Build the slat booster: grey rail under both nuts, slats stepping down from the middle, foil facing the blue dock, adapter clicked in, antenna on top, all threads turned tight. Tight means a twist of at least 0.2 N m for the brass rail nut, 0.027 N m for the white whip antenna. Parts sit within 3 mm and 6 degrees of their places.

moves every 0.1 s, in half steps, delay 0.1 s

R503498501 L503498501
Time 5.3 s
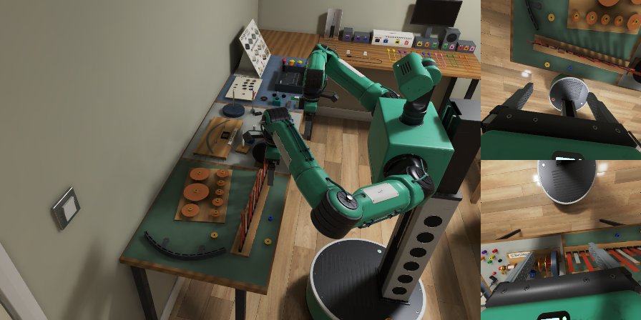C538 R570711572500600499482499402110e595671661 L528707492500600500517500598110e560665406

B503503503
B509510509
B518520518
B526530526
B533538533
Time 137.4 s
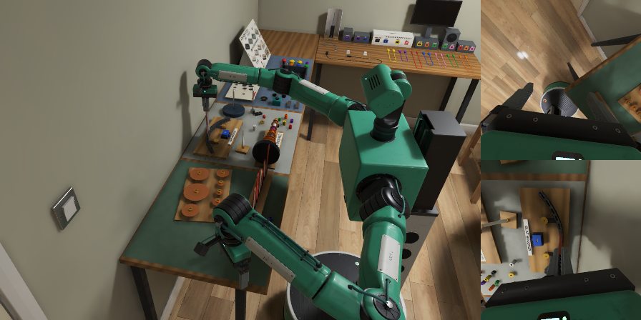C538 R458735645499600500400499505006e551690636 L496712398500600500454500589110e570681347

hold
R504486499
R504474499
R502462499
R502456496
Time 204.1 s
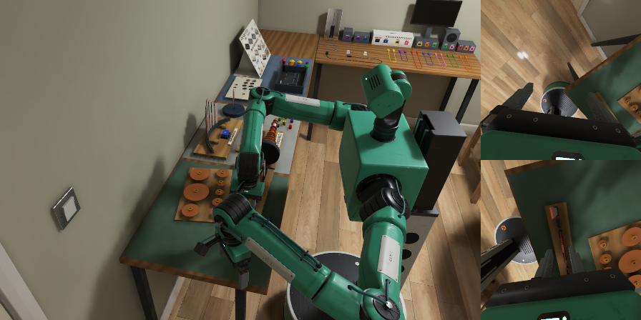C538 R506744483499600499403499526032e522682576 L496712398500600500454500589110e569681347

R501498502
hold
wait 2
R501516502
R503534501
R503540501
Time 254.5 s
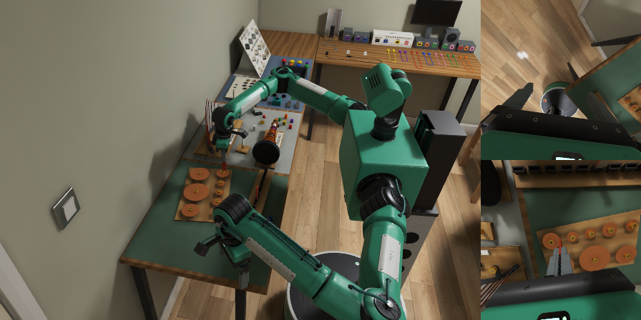C538 R479749574499600500468499405003e550686634 L496712398500600500453500589110e570681347

R457496623500572500500e522506522
R458498621501572502500e518504517
R460500620501572502500e512504511
R461502610501566502500
R472514581501548502500
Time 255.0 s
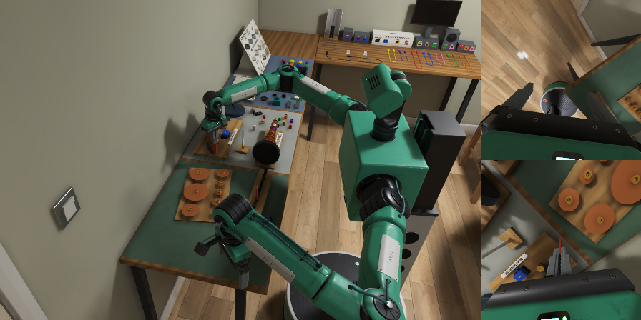C538 R467749606499600500416499446003e555687639 L496712398500600500454500589110e570681347

R487522545501526502500
R495516518
R501504504500502500500
R502498499
hold
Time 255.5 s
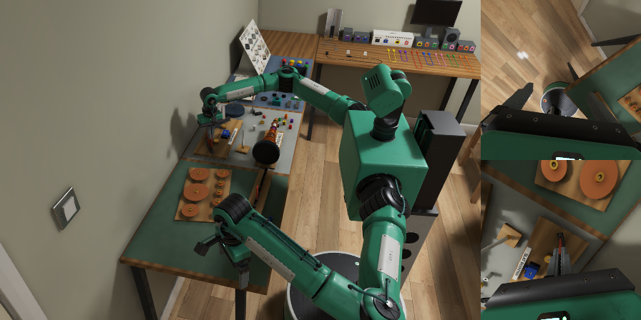C538 R465753612499600500410499457003e555689639 L496712398500600500454500589110e570681347

hold
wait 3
R503498498
hold
hold
hold
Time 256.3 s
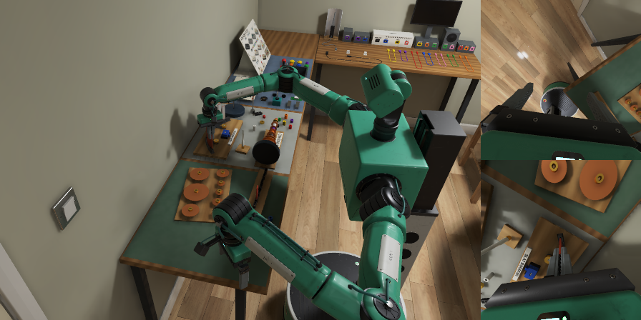C538 R465753612499600500410499457003e555689639 L496712398500600500454500589110e570681347

R503500498
R503502498
R502504499
R503504501
R501504502
hold
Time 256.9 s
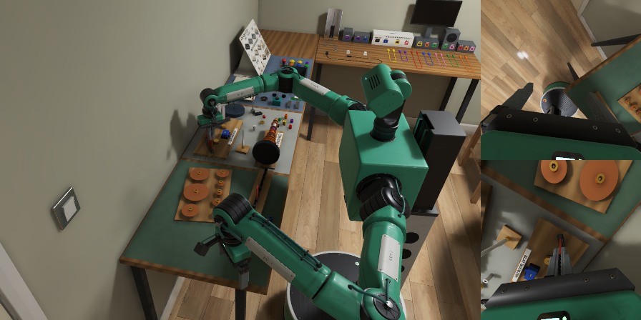C538 R465754612499600500410499457003e555690639 L496712398500600500454500589110e570681347

R501502502
R501504502
R501504502
R503504501
hold
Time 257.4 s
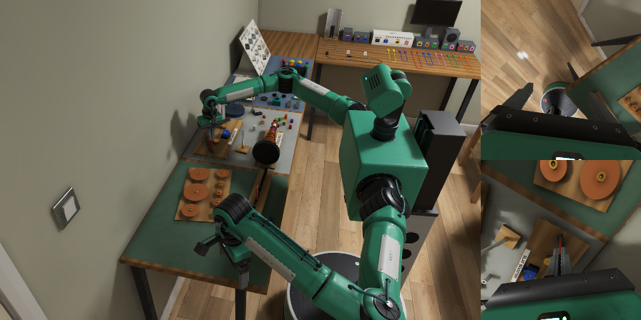C538 R465755612499600500410499457003e555690639 L496712398500600500454500589110e570681347

hold
hold
R503506501
R503514501
R503518501
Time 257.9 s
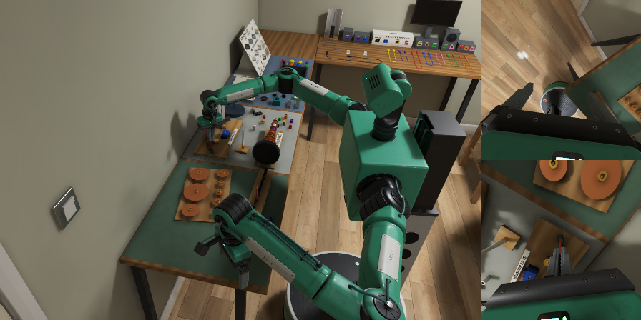C538 R465757612499600500410499457003e555691639 L496712398500600500454500589110e570681347

R502516499500498500500
R502508499500494500500
R502500499500492500500
hold
hold
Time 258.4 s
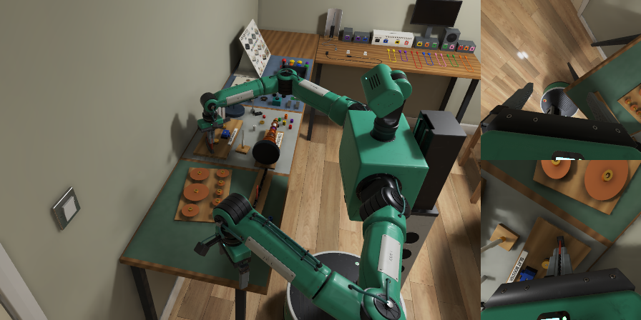C538 R465759612499600500412500453003e555692639 L496712398500600500454500589110e570681347

R502500499498498501510
R502500499498498501506
hold
R503498501500500500500
R503496501
R501486502
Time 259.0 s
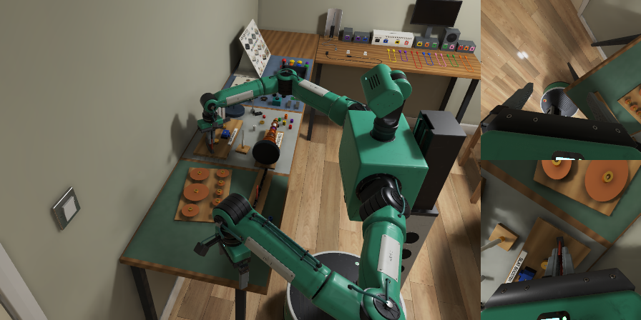C538 R465760612499600500412499452007e555692639 L496712398500600500454500589110e570681347

R501474502
R503462501
R505458497
R513464484500504500500
R527474465500510500520
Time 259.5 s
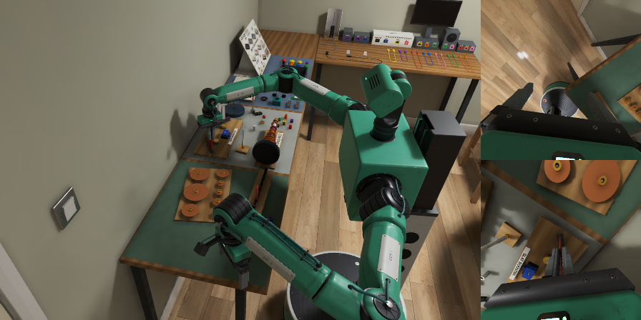C538 R466752611499600500412499453007e556689639 L496712398500600500454500589110e570681347

R547488433500518500500e509488506
R566500404500526500500e508486504
R574504391500528500500
R576504387500528500500
R576506387500530500500
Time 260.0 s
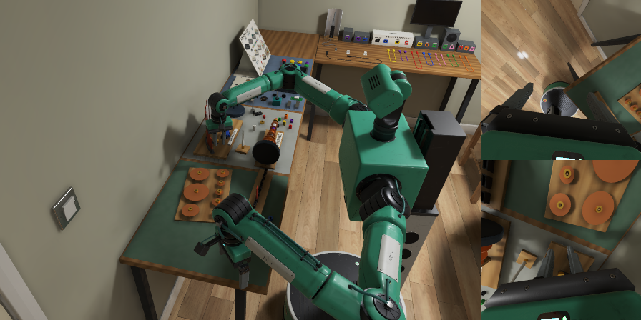C538 R480750589499600500404499471027e558686641 L496712398500600500453500589110e570681347

R576506387499532498500
R576506387497532499500e471494474
R576506387498530501500e467488469
R576506387500528500500
R576506387499530498500
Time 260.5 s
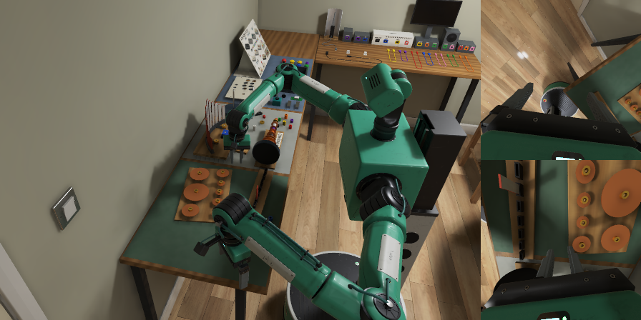C538 R502752554499600501400499502027e550683633 L496712398500600500453500589110e570681347

R571504390497530499500
R569504399498528501500
R555502420500522500500
R538502446499516498500e472492461
R521500474e487494480
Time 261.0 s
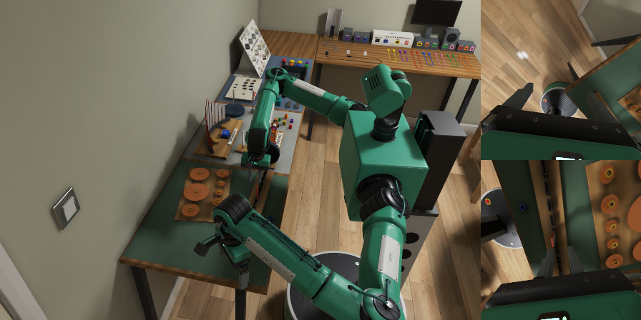C538 R517753531499600501403499524027e539682619 L496712398500600500454500589110e570681347

hold
hold
hold
hold
hold
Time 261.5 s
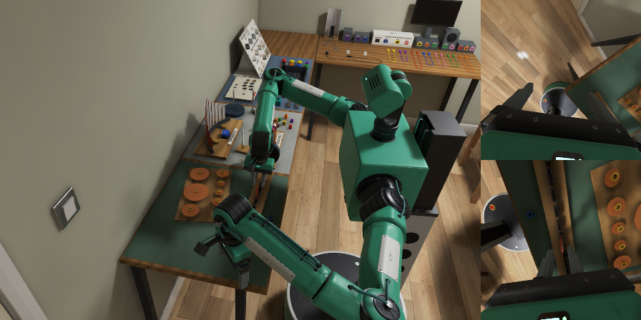C538 R519754529500600500403500526027e538682619 L496712398500600500454500589110e570681347

R500518500
R498536501
R499542503
R502536503500502500473
R503520501
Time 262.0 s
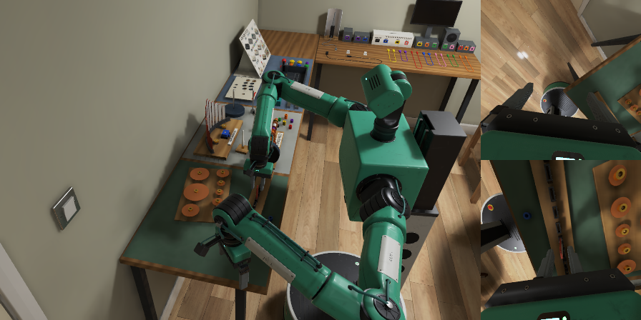C538 R518761529500600500403500526027e537687618 L495712398500600500453500589110e570681347

R503506501
hold
R502496503
R502480503
R499460503498502501500
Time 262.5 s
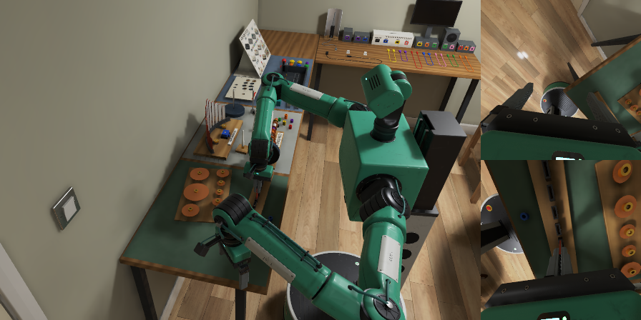C538 R518761529500600500404500526003e537686618 L495712398500600500454500589110e570681347

R484454506498514501500
R466454518500530500500
R461452550500554500500
R466446583500574500500e548472557
R476440605500584500500e563470569
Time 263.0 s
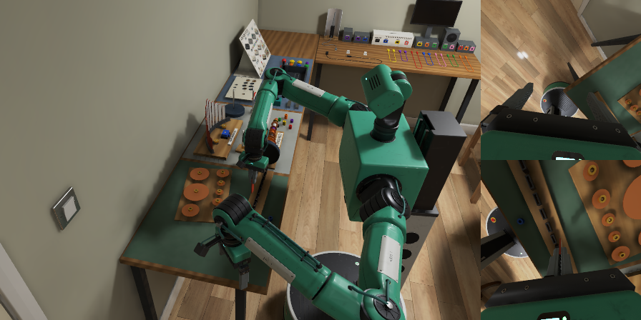C538 R511750536500600500416500554003e544680626 L495712398500600500454500589110e570681347

R484440614501586502500e570476569
R487444614501586502500e574478564
R485448615500586500500
R486454620500586500500
R485464623502588499500
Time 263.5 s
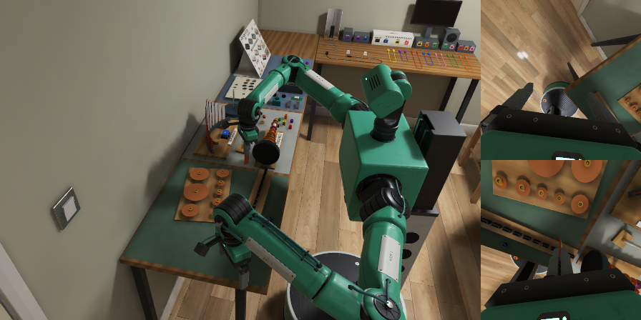C538 R506735567499600499482501598003e565676644 L496712398500600500453500589110e570681347

R485474625502588499500
R483480626500586500500e559504535
R483488626500586500500e557506532
R485494625500586500500e548510526
R484500628503586501500e540516521
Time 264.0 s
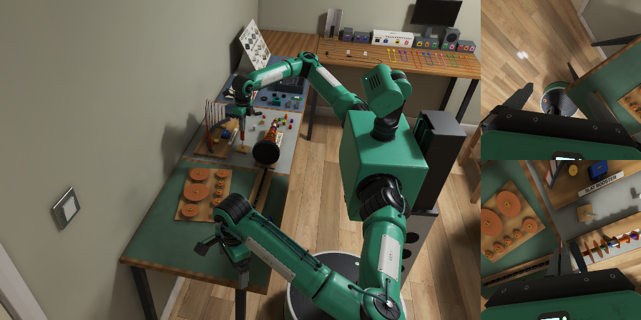C538 R501729605500600499566501575003e581678654 L496712398500600500454500589110e570681347

R484504628503584501500e532512515
R485510625500586500500e525514512
R484514624500586500500e517510508
R484522624503586501500
R483528622503586501500
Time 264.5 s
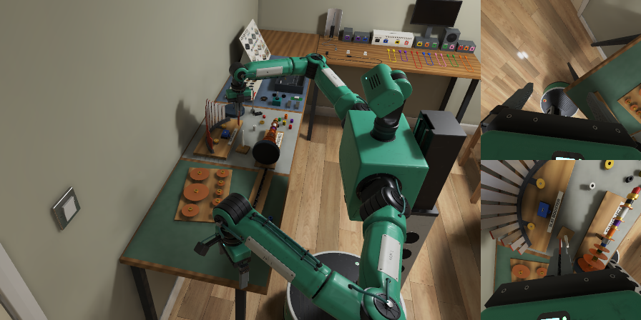C538 R497732636500600499599500511003e589681657 L496712398500600500454500589110e570681347

R484536621501586502500
R484542621500584500500
R482544618502584499500
R481546611503580501500e462508487
R471546594503560501500
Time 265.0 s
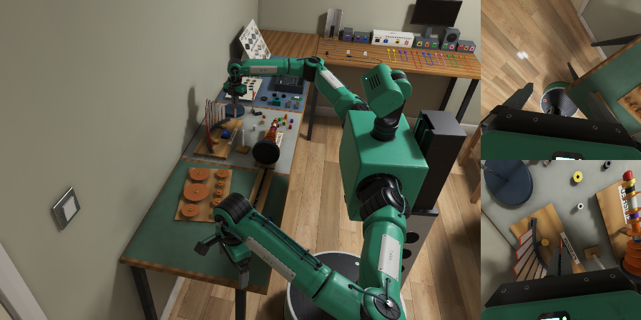C538 R493743669500600499577499436003e584685656 L496712398500600500454500589110e570681347

R461542572501536502500
R457536548501516502500
R462526530
R477514513
hold
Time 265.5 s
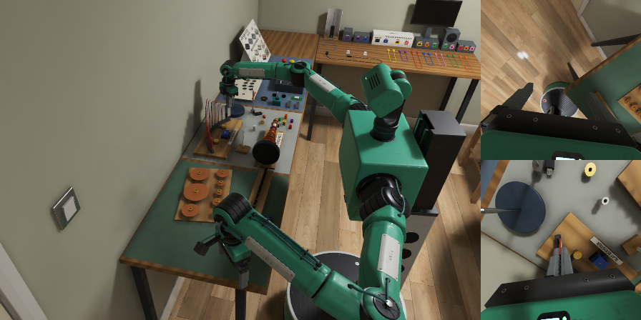C538 R483753685499600499559499419003e570689649 L495712398500600500454500589110e570681347

hold
hold
hold
hold
R501498497
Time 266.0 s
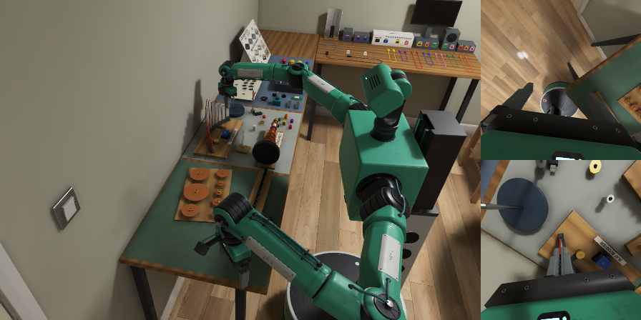C538 R483753685499600499559500420003e570689649 L496712398500600500454500589110e570681347

hold
R502496496
hold
hold
R502498499
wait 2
R506500501
